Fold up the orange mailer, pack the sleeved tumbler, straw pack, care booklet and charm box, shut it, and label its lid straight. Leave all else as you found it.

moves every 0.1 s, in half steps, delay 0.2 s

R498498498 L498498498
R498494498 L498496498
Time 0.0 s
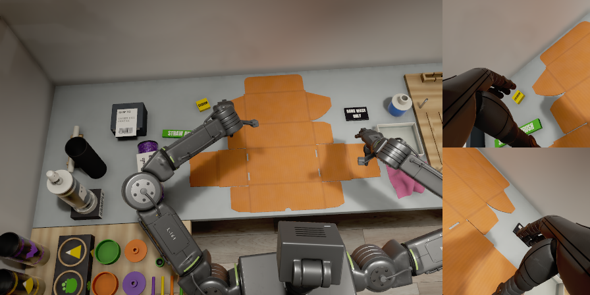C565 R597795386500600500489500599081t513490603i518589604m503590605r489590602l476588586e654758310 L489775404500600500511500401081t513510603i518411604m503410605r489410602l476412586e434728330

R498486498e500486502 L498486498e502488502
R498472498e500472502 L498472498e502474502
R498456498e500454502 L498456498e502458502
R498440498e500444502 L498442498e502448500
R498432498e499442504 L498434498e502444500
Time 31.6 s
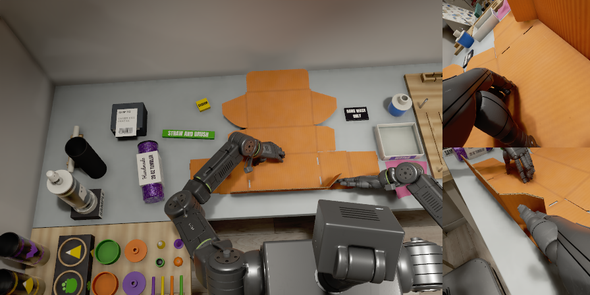C565 R590818351460568439435525572022t547587562i521618584m503626589r485619585l466603572e654771294 L523828390500600502401501484081t512510603i518412605m503411605r489410602l476412586e456773330

R449468528451510508500i503504496m500500499e480496567 Lm497497501
R443472518450512506500e479496561
R436476511452510504500i503502497m500500499e480496555
R437484499455508501500m500504495e481496549
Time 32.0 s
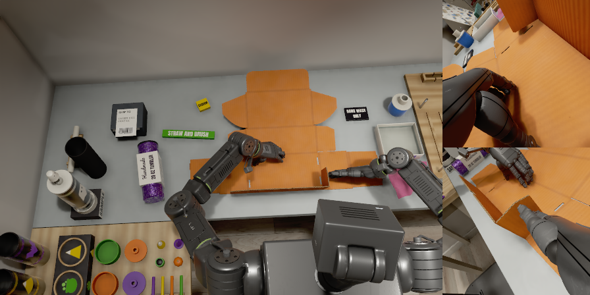C565 R582812356453548426437540566023t547587562i522621581m504626590r485619585l466603572e650771306 L523828390500600502401501484081t512510603i518412605m504410605r489410602l476412586e456773330

R437490491459502499500i502499501m500504495e483494543
R445500480467496499500i500500499m501505494e484494537
R452508473476492499500i499500500m501504495e485494532 Lm497497503
R468508479485492501500i499500500m501503495e490496520
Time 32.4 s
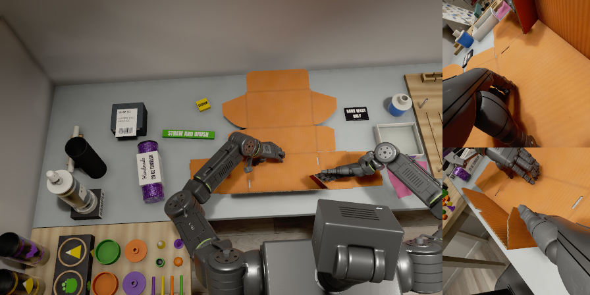C565 R572808355450530418439555557023t547587562i524620582m503626589r485619585l466603572e647770314 L523828390500600502401501484081t512510603i518412605m503410604r489410602l476412586e456773330

R486508489494494501500i499500500m501503495e495496513
R510506510508496502500m500501498r500502497e506488509
R531510527522496501500i499500500m500500499r500502497e514478509
R545512540535496501500r500502496e521470509
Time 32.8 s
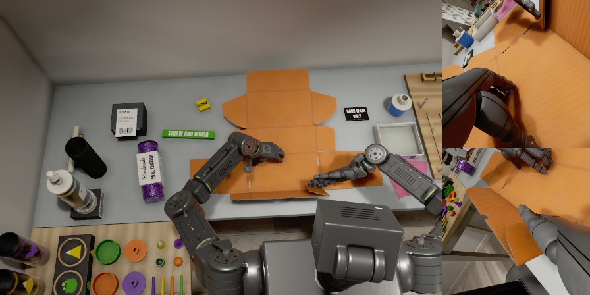C565 R567809352453523415437559550023t547587562i522618584m504628588r485620584l466603572e645769318 L523828390501600502401501484081t512510603i518412605m503410605r489410602l476412586e456773330

R554512546538494502500m500502498r500500499e520472504
R556512543540492502500m499503496e519476498
R558512535541488501500i501500500r500499500
R558514525543486499500m500504495r499504495
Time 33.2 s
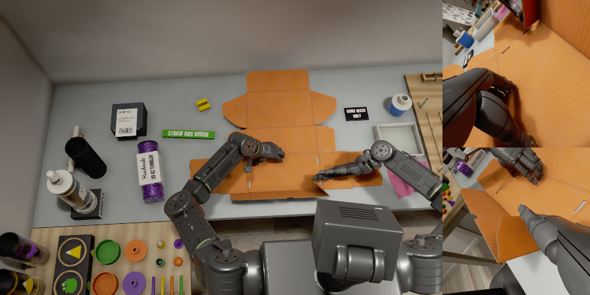C565 R574811357455537419435549558022t547587562i522618585m504627589r486619586l466603572e648766319 L523828390501600502401501484081t512510603i518412605m503410605r489410602l476412586e456773330

R557514518542484497500m500503496
R558514514542482497500i500500499 Lm497498501
R558514514542482497500
R558514516542482497500
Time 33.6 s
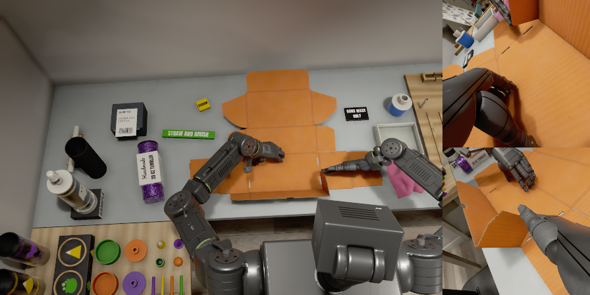C565 R583813361461555426431536563023t547587562i522617585m504628587r485619585l466603572e651763317 L523828390501600502401501484081t512510603i518412605m503410605r489410602l476412586e456773330

R554512516540482496500i500503496
R541510511528486496500
hold
Ri500502498
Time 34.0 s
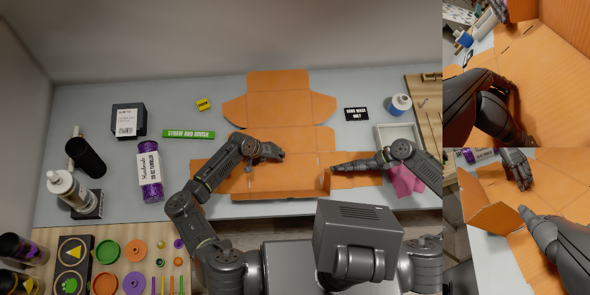C565 R591815363468570436425523562022t547587562i522616587m504627588r485619585l466603572e654760314 L523828390500600502401501484081t512510603i518412605m503410604r489410602l476412586e456773330

Ri501504495
hold
Lm497497503
R503502507502500500500r500502497
R517506518515498499500i500502497
R532510533529496498500
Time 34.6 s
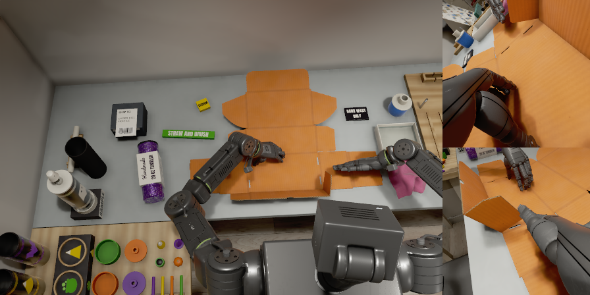C565 R593816364471574439424521562023t547587562i523618584m504627588r485620585l466603572e655760314 L523828390500600502401501484081t512510603i518412605m503410605r489410602l476412586e456773330

R545516546540494496500
R550516554546494496500
R551518556548494496500
R553518558548494494500
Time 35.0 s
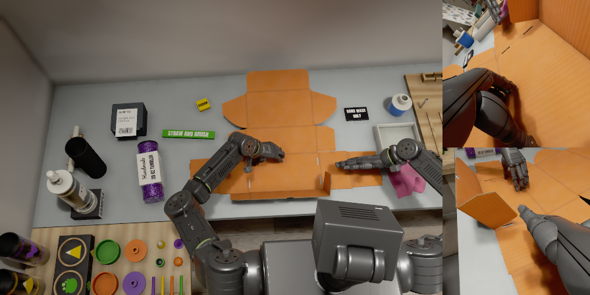C565 R597817368472580447423514562023t547587562i522618585m504627588r485619585l466603572e655759313 L523828390501600502401501484081t512510603i518412605m503410606r489410602l476412586e456773330

R552520564548492494500 Lm497497501
R547522569549490492500
R533526585545488489500
R518532598544484485500
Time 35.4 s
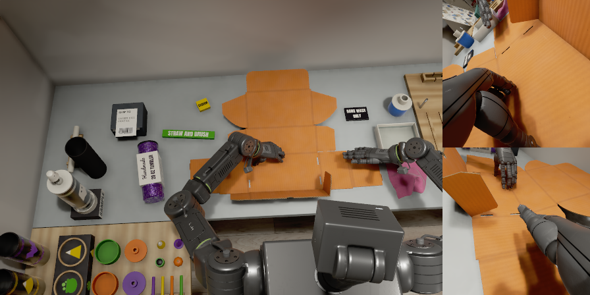C565 R605820377475592469421500561023t547587562i522618585m504627588r485619585l466603572e656759311 L523828390501600502401501484081t512510603i518412605m503410606r489410602l476412586e456773330

R507534612543482481500e448528562
R500536616541482478500e437526573
R496538616539482480500e431522575
R493542611535484481500
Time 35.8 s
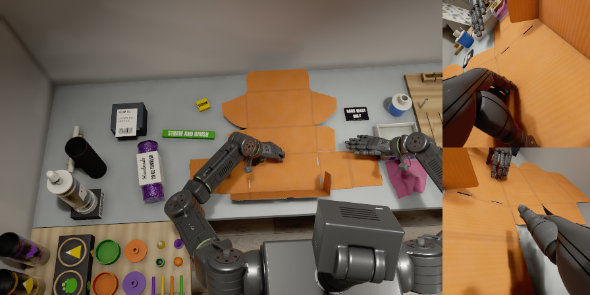C565 R609824391483598490416491554023t547587562i522618585m504627588r485619585l466603572e651764316 L523828390500600502401501484081t512510603i518412605m503410605r489410602l476412586e456773330

R489550588526488485500
R487556563
R478544534
R470528516
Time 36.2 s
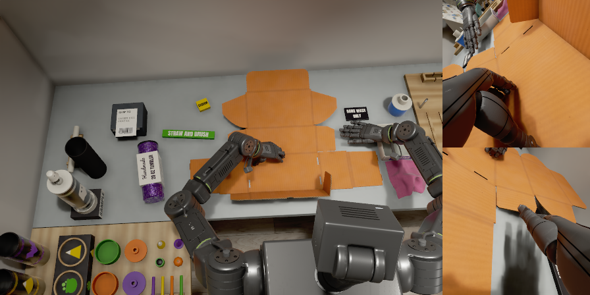C565 R608830408492599508411489544023t547587562i522618585m504627588r485619585l466603572e639767328 L523828390501600502401501484081t512510603i518412605m503410605r489410602l476412586e456773330

R464514507502500498500
R463508502
R471504502
Rm500502498
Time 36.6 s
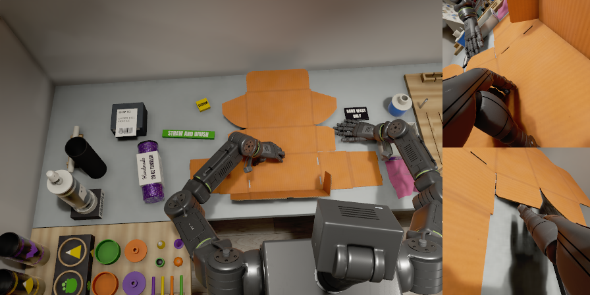C565 R604835413494599511410490543023t547587562i522618585m504627588r485619585l466603572e633769332 L523828390501600502401501484081t512510603i518412605m504410605r489410602l476412586e456773330

Rm500502497
Rm500501499
Lm496498502
Rm500500499
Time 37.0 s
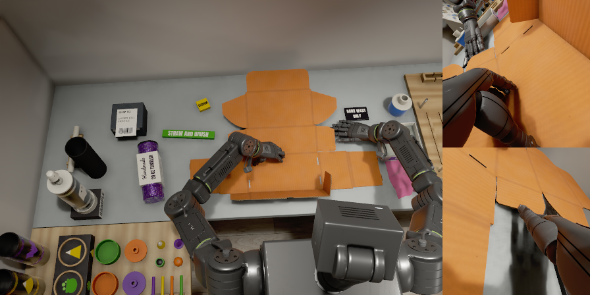C565 R601836412494599512410490543023t547587562i522618585m503628587r485619585l466603572e632770332 L523828390501600502401501484081t512510603i518412605m504410605r489410602l476412586e456773330

R502500502m500501499
R498488500m500501498
R493472494
R486462489
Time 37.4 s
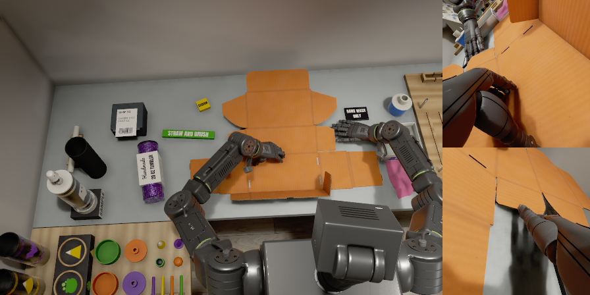C565 R601835412494599512410490543024t547587562i522618585m503629586r485619585l466603572e632770332 L523828390501600502401501484081t512510603i518412605m503410605r489410602l476412586e456773330

R483458482498500502500i500503496m500499500
R482456470495500503500i501504495m500499500
R484456458491500504500i501504494m500499500
R485456448489500504500i502504494m500504495 Lm496497503
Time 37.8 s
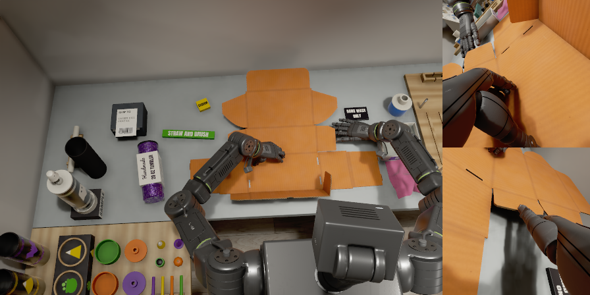C565 R599830410494599511410490543021t547587562i521617585m503626590r485619585l466603572e636769329 L523828390501600502401501484081t512510603i518412605m503410605r489410602l476412586e456773330

R481458447489500504500i502504494
R471462455488498499500i502503494e534476485
R456466466489494494500i502503494
R445472482488492487500i503503494
